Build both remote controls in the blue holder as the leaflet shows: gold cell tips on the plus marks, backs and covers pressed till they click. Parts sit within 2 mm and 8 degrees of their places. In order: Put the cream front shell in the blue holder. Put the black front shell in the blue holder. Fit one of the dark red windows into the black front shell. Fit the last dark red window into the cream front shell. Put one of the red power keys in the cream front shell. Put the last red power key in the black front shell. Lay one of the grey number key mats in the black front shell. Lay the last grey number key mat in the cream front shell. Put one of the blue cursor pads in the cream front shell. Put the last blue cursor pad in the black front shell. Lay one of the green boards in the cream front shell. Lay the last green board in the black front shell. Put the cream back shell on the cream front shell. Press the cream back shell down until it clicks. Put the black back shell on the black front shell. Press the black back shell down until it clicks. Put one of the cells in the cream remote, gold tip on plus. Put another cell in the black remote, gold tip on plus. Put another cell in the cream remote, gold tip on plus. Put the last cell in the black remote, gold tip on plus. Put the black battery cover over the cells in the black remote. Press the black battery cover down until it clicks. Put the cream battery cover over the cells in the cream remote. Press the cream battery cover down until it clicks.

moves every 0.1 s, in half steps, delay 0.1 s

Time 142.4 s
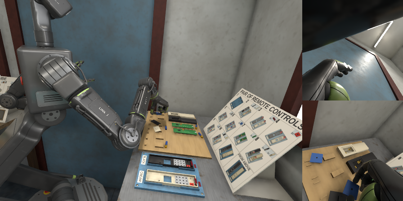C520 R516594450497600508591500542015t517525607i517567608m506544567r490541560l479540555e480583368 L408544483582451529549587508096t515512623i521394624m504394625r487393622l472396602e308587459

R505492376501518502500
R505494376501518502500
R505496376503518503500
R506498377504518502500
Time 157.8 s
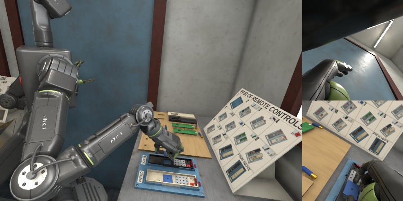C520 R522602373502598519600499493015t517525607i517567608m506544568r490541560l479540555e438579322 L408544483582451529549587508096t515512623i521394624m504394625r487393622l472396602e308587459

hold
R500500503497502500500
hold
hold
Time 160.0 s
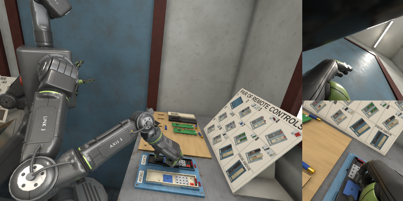C520 R522606373500598518600501492015t517525607i517567608m506544568r490541560l479540555e439579322 L408544483582451529549587508096t515512623i521394624m504394625r487393622l472396602e308587459

R500504503
hold
R501502502
hold
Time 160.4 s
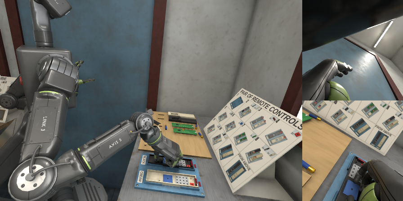C520 R522607373501599517600500492015t517525607i517567608m506544568r490541560l479540555e438580322 L408544483582451529549587508096t515512623i521394624m504394625r487393622l472396602e308587459

R500500503
hold
hold
Rt499501500i500497499
Rt501500500i500499500
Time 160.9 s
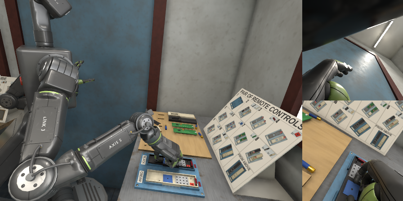C520 R522607373501599517600500492015t517525607i517567609m506544568r490541560l479540555e438580322 L408544483582451529549587508096t515512623i521394624m504394625r487393622l472396602e308587459

Rt500498500i500502500
Rt500495501i500505500
Rt499496500i499507500m500500502r500500501l500500501
Ri499504499m500500504r500499503l500499502
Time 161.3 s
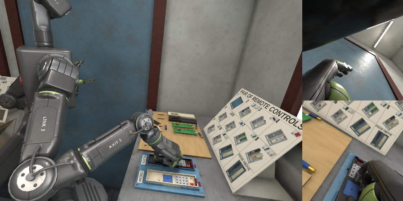C520 R522607373501599517600500492020t517522607i517570608m506544568r490541560l479540555e438580322 L408544483582451529549587508096t515512623i521394624m504394625r487393622l472396602e308587459

Rt500499499i500503499m500500505r500498503l500499504
Rt500500499m500500504r500499503l501499503
Rr500500502
R500494503i500499500r500500502l500500501
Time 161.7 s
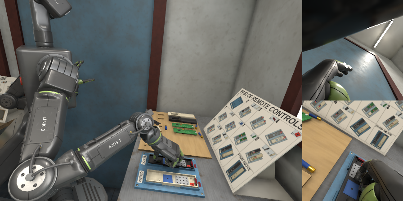C520 R522607373501599517600500492023t517521606i517574607m506543573r490540564l479539558e438580322 L408544483582451529549587508096t515512623i521394624m504394625r487393622l472396602e308587459

R500484503m500500501l500500501
R501476502r500500501
R503476503
R501480504
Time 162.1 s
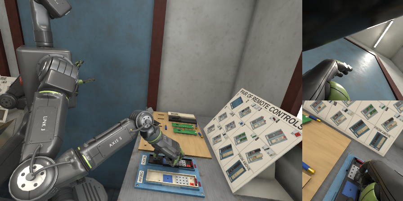C520 R522604373502599517600500492022t516521606i517573607m506543574r490540566l478539559e440579322 L408544483582451529549587508096t515512623i521394624m504394625r487393622l472396602e308587459

R500486503
hold
hold
hold
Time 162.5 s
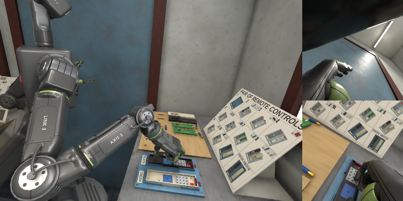C520 R522602373501599517600500492022t516521606i517573607m506543574r490540566l478539560e440578322 L408544483582451529549587508096t515512623i521394624m504394625r487393622l472396602e308587459

R506474513500492500500t499495501i499505500
R515452529500480500500
R534452563498454501500
R548466594498432501500t500499500
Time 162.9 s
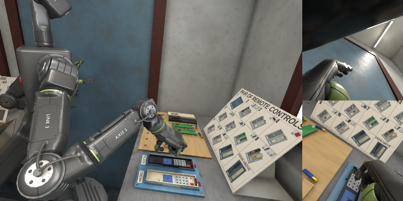C520 R525595380498599517600500510029t516516607i516577607m506543574r490540566l478539560e450573321 L408544483582451529549587508096t515512623i521394624m504394625r487393622l472396602e308587459

R549478592500432500500
R543486582503440500500
R539492578503446500500
R538496570502450499500
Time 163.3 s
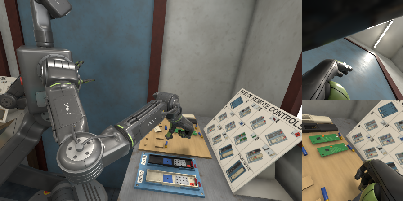C520 R535592398489598514584502554029t516516607i516577607m506543574r490540566l479539560e469560324 L408544483582451529549587508096t515512623i521394624m504394625r487393622l472396602e308587459

R538500568502450499500e560522568
R538502570503450500500e555554596
R542508581501444502500e560560628
R548512594500434500500e570538655
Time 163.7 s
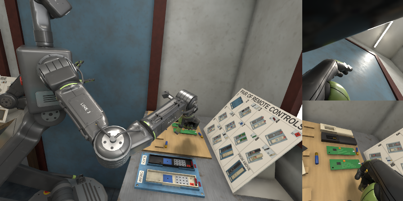C520 R543592413484598510557501582029t516516607i516577607m506543574r490540566l479539560e482568345 L408544483582451529549587508096t515512623i521394624m504394625r487393622l472396602e308587459

R545518599500432500500e568500650
R540522588500438497500
R531526566500452497500
R519532539500470497500
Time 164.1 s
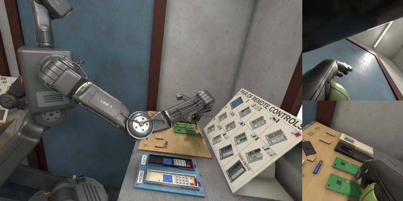C520 R552597431481598503515500599029t516516607i516577607m506543574r490540566l479539560e495564374 L408544483582451529549587508096t515512623i521394624m504394625r487393622l472396602e308587459

R509528519499486498500
R504514505
R501502502
hold
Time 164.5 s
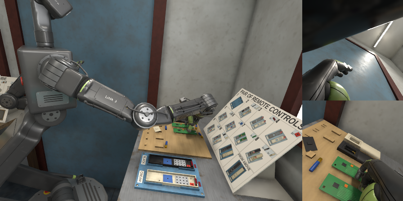C520 R553601433481598501509501600029t516516607i516577607m506543574r490540566l479539560e496562379 L408544483582451529549587508096t515512623i521394624m504394625r487393622l472396602e308587459

hold
hold
hold
R499498498
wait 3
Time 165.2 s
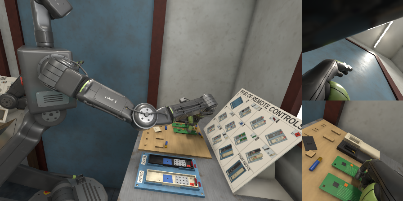C520 R553601433481598501509501600029t516516607i516577607m506543574r490540566l479539560e496562379 L408544483582451529549587508096t515512623i521394624m504394625r487393622l472396602e308587459

R490512501502500499500
R483524502
R487524501
R497514503
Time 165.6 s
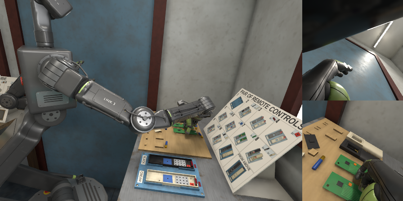C520 R551605433482598502509500600029t516516607i516577607m506543574r490540566l479539560e494565377 L408544483582451529549587508096t515512623i521394624m504394625r487393622l472396602e308587459

R500510503
R498506501
hold
hold
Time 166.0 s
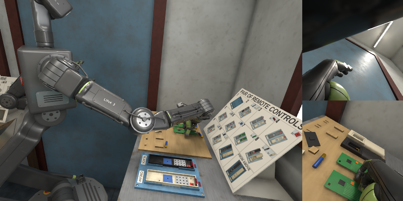C520 R551607433482598502509500600029t516516607i516577607m506543574r490540566l479539560e494566377 L408544483582451529549587508096t515512623i521394624m504394625r487393622l472396602e308587459

R498498501
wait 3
Rt501510499i500495500
hold
Rt501505499i501495500
Rt500497500i500499500
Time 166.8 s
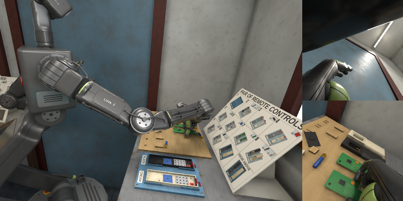C520 R551607433482598502509500600020t517523607i516574608m506543574r490540566l479539560e494566377 L408544483582451529549587508096t515512623i521394624m504394625r487393622l472396602e308587459

Ri500497499m500500499r500500499l500500499
Rt499498500m500500497r500501498l501501498
Rt500501500i500498500r500500497l501500497
Rt501505500i501496501m500500501r500500501l500500501
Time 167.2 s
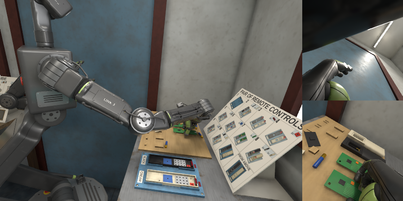C520 R551607433482598502509500600022t516520606i517572607m506543572r490540564l479539558e494566377 L408544483582451529549587508096t515512623i521394624m504394625r487393622l472396602e308587459

Rt500501500i500499500
Rt500502499i500498499m500500501r500500501l500500501
Rm500500497r500501498l501501498
Rt500503499i501497499r500500497
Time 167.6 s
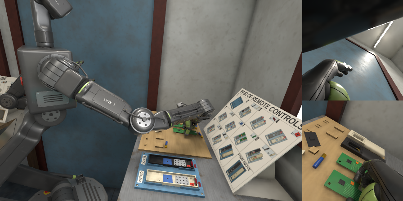C520 R551607433482598502509500600022t517521607i517572608m506543573r490540565l478539559e494566377 L408544483582451529549587508096t515512623i521394624m504394625r487393622l472396602e308587459

Rm500500497r500500497l500500497
R498494501
R498488501m500500498r500501498l500500498
R500482500
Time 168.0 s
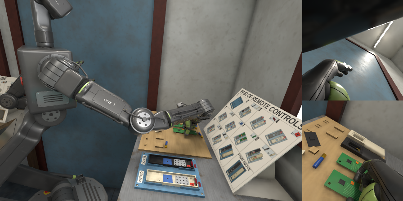C520 R551607433482598502509500600021t517521607i517572608m506543570r490540562l478539556e494566377 L408544483582451529549587508096t515512623i521394624m504394625r487393622l472396602e308587459

R500478500
R498474501
R498478501
hold
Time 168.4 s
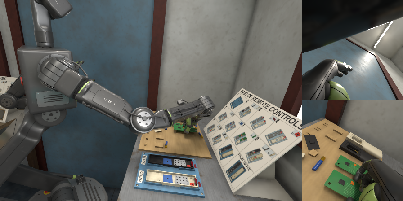C520 R551602433482598502509500600021t517521607i517572608m506543569r490541561l479540555e495564376 L408544483582451529549587508096t515512623i521394624m504394625r487393622l472396602e308587459

hold
hold
R491478481
R484460455
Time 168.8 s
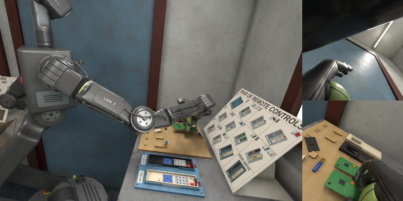C520 R551601433481598502509500600021t517521607i517572608m506543569r490541561l479540555e495565375 L408544483582451529549587508096t515512623i521394624m504394625r487393622l472396602e308587459

R474458419
R466468394
R463478383500498500500
R462486381501498502500
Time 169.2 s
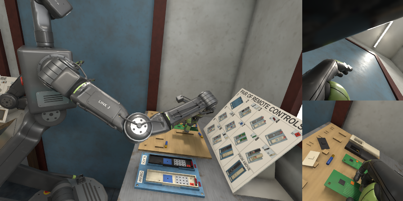C520 R545593414482598502509500600021t517521607i517572608m506543569r490541561l479540555e489566356 L408544483582451529549587508096t515512623i521394624m504394625r487393622l472396602e308587459

R462492381
R461498380
R462502381
R463506383500498500500
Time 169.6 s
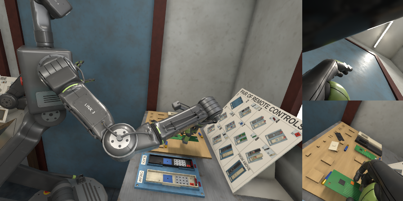C520 R537592388482598502509499600021t517521607i517572608m506543569r490541561l479540555e478564336 L408544483582451529549587508096t515512623i521394624m504394625r487393622l472396602e308587459

R462512381
R465518384
R468526397
R473534415
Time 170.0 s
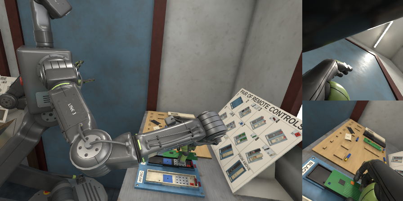C520 R529595362483598503508498600021t517521607i517572608m506543569r490541561l479540555e467562324 L408544483582451529549587508096t515512623i521394624m504394625r487393622l472396602e308587459

R484540445
R494538476
R498526494
hold
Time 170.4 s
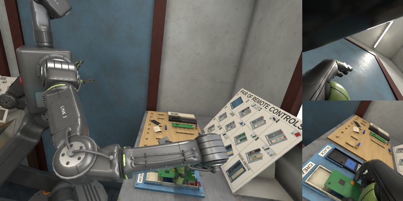C520 R526603352482598503508498600021t517521607i517572608m506543569r490541561l479540555e463565323 L408544483582451529549587508096t515512623i521394624m504394625r487393622l472396602e308587459

hold
hold
R501502502
R503508503
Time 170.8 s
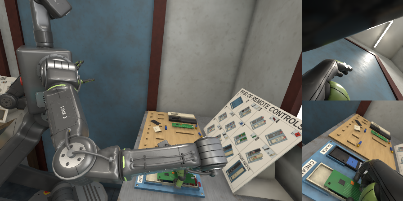C520 R526604352482598503508499600021t517521607i517572608m506543569r490541561l479540555e463565323 L408544483582451529549587508096t515512623i521394624m504394625r487393622l472396602e308587459

R501508504
R500504503
hold
hold
hold
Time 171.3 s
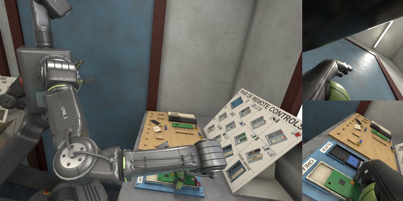C520 R526605352482598503508499600021t517521607i517572608m506543569r490541561l479540555e463565323 L408544483582451529549587508096t515512623i521394624m504394625r487393622l472396602e308587459

hold
R501498504
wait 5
R498500501501500502500
hold
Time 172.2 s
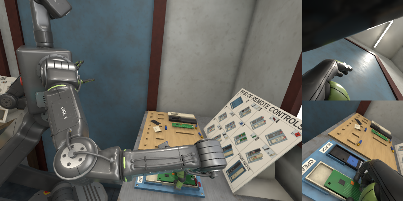C520 R526605352482598503508498600021t517521607i517572608m506543569r490541561l479540555e464565323 L408544483582451529549587508096t515512623i521394624m504394625r487393622l472396602e308587459

R500498503500500500500
hold
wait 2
Rt500501500i500498499
Rt500500499i500499500
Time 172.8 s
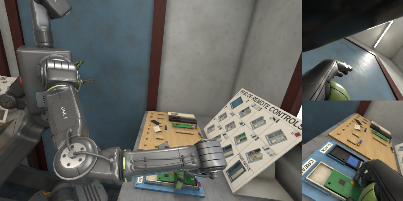C520 R526605352482598503508498600021t517521607i517572608m506543569r490541561l479540555e464565323 L408544483582451529549587508096t515512623i521394624m504394625r487393622l472396602e308587459

Rt500498500i500502500
Rt499496500i500505500
Rt499495501i499506500
Ri499504500m500500503r500500502l500500502
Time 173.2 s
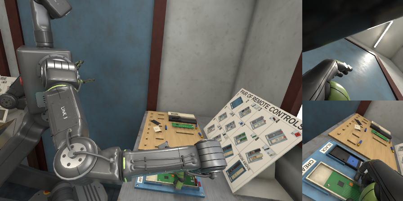C520 R526605352482598503508498600027t516518607i517576608m506543569r490541561l479540555e463565323 L408544483582451529549587508096t515512623i521394624m504394625r487393622l472396602e308587459

hold
R501500502m500500503
R501498502m500500502r500500502l500500502
R500492503m500500502
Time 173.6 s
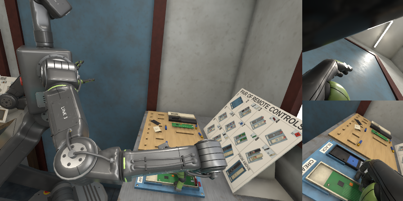C520 R526605352482598503508498600030t516516607i516578608m506543572r490541563l478540557e464565323 L408544483582451529549587508096t515512623i521394624m504394625r487393622l472396602e308587459

R500484503t500501500m500500502r500500502
R500478503l501500501
R500476503r500499501
R500480503r500499501
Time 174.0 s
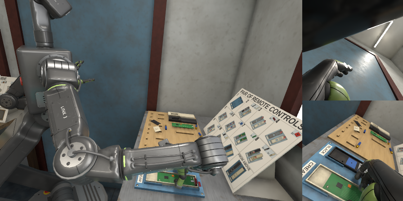C520 R526602352482598503508498600029t516517607i516578608m506543574r490541565l479540559e464564323 L408544483582451529549587508096t515512623i521394624m504394625r487393622l472396602e308587459

R501486502r500499501l500499501
hold
hold
hold
R503476519
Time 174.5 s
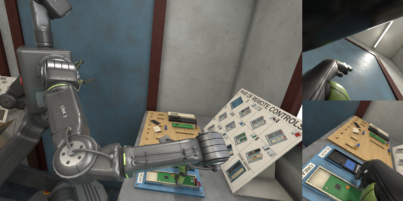C520 R526600352482598503508498600028t516517607i516578608m506543574r490540566l479539560e464563323 L408544483582451529549587508096t515512623i521394624m504394625r487393622l472396602e308587459

R510454539
R521454575
R530468607
R536480623
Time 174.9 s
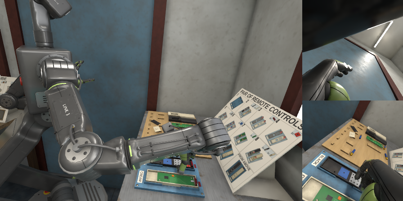C520 R529593364482598503508499600029t516517607i516578608m506543574r490540566l479539560e471560326 L408544483582451529549587508096t515512623i521394624m504394625r487393622l472396602e308587459

R537486627
R537492630502502499500
R537496630
R537500627
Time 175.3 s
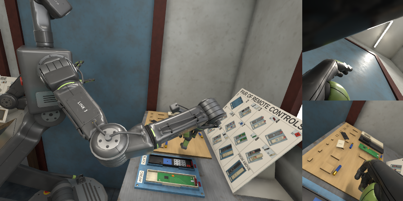C520 R537590390481598502508499600029t516517607i516578608m506543574r490540566l479539560e483562341 L408544483582451529549587508096t515512623i521394624m504394625r487393622l472396602e308587459

R537502630
R537506630499502498500
R537508630
R536512628
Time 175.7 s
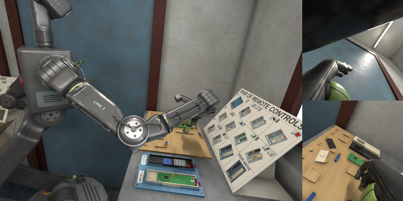C520 R545591418481598502509500600029t516517607i516578608m506543574r490540566l479539560e493563363 L408544483582451529549587508096t515512623i521394624m504394625r487393622l472396602e308587459

R535518627
R531524614
R527528594499500498500
R517532562
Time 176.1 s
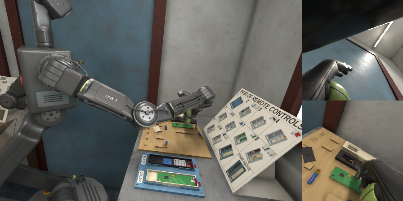C520 R552596443481598502509500600029t516517607i516578608m506543574r490540566l479539560e498558387 L408544483582451529549587508096t515512623i521394624m504394625r487393622l472396602e308587459

R508532536
R502520514
hold
R498500501
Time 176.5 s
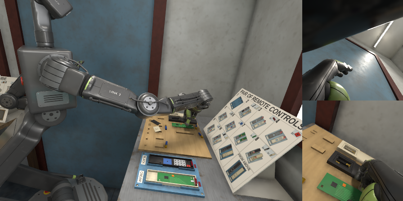C520 R554601449481598501509501600029t516517607i516578608m506543574r490540566l479539560e498556392 L408544483582451529549587508096t515512623i521394624m504394625r487393622l472396602e308587459

hold
hold
hold
R492512499
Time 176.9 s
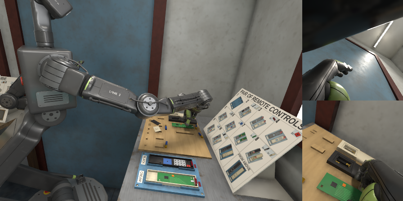C520 R554601450482598501509500600029t516517607i516578608m506543574r490540566l479539560e498557392 L408544483582451529549587508096t515512623i521394624m504394625r487393622l472396602e308587459

R486524499
R489524499
R494516500
R497510500
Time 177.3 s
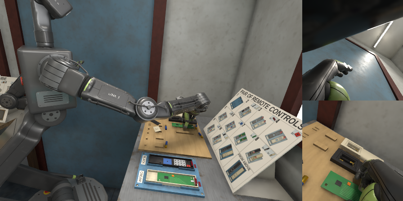C520 R552606449482598501509500600029t516517607i516578608m506543574r490540566l479539560e496560390 L408544483582451529549587508096t515512623i521394624m504394625r487393622l472396602e308587459

R500506500
hold
hold
Ri500499500
R498498501
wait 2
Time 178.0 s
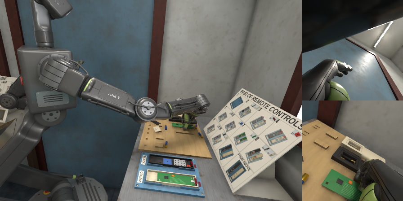C520 R552607449482598501509500600028t516517607i516577608m506543574r490540566l479539560e496561391 L408544483582451529549587508096t515512623i521394624m504394625r487393622l472396602e308587459

R497498500
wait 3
Rt501506499i501495500
hold
Ri501495500
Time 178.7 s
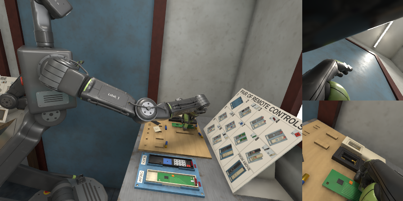C520 R552607449482598501509500600024t516520607i517574608m506543574r490540566l479539560e496561390 L408544483582451529549587508096t515512623i521394624m504394625r487393622l472396602e308587459

Ri500495500
Rt500498500i500498499
Rt499499500i500498499m500500498r500501498l500501498
Rt500502499i501497498m500500497r500500497l501500497
